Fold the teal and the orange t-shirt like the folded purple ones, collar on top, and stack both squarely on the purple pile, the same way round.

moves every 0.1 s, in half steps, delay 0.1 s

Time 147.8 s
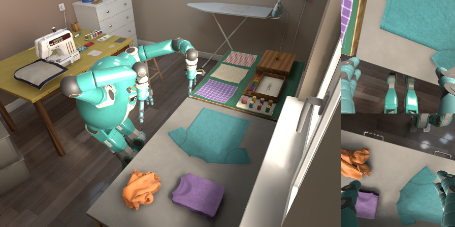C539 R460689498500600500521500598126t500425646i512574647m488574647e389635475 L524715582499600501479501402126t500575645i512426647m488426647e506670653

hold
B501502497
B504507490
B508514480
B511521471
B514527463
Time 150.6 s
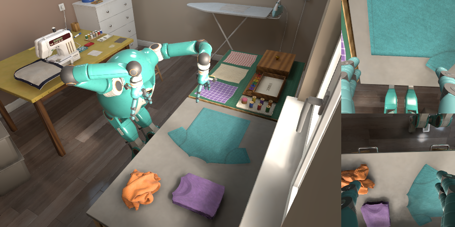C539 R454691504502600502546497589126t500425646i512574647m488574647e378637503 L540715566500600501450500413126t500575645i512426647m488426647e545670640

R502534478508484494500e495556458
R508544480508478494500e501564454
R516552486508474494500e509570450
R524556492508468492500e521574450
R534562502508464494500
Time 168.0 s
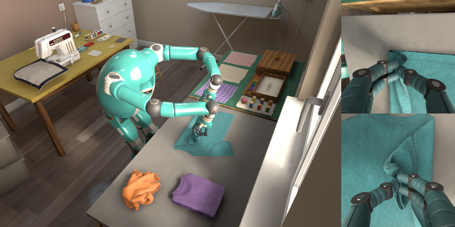C539 R530752516472594517419467548000t500495643i512506645m488506645e472693508 L546756590472594517581533452000t500506643i512494645m488494645e548690653

R502518498 L500504500
hold
hold
L500500500
hold
R494498504 L498500502
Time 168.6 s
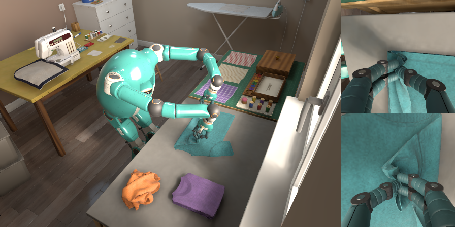C539 R530754515471594518419466548000t500495643i512506645m488506645e473694509 L546756590470594517581534452000t500506643i512494645m488494645e548690652

R488498506 L494498504
R486498508 L492498504
R488498508 L492498504
L496498504
R498500502
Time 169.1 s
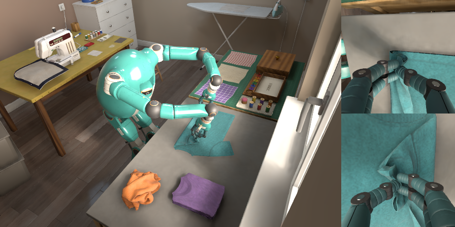C539 R528754517471594517419466548000t500495643i512506645m488506645e470694505 L545756591470594517581534452000t500506643i512494645m488494645e549690653

hold
L500500500
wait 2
R502498498 L502500498
R504498496t500509495i500491495m500492496 L504498496t500490495i500509496m500509496
R506498496t500498500i500501499m500502500 L506496496t500502500i500499499m500498499
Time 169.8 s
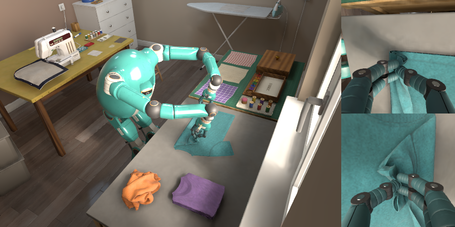C539 R528754517471594518419466548000t500495643i512506645m488506645e471694506 L545756590470594517581534452000t500506643i512494645m488494645e548690653

R506498498t500491503i500507501m500507502 L506496498t500508502i500493501m500493501
R506496498t500484503i500514502m500514502 L506498498t500515503i500486501m500486501
R506496496t500489503i500509502m500509502 L506498496t500511503i500491502m500491502
R506496494t500488501i500511501m500512501 L506498496t500512501i500489501m500489501
R506498496t500497500i500504500m500504500 L504496496t500504500i500496500m500496500
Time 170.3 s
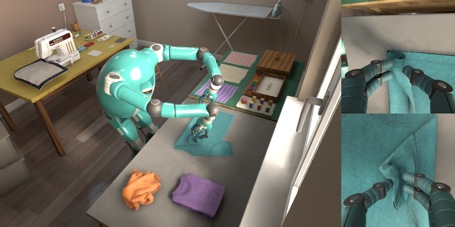C539 R530753516471594518419466548020t500480646i512518647m488518647e472693508 L547755590470594517581534453020t500520646i512482647m488482647e548690652

R506498498t500492500i500509500m500509500 L504496496t500508500i500491500m500491500
R504498498 L506498496i500494500
Lm500495500
R502500498
hold
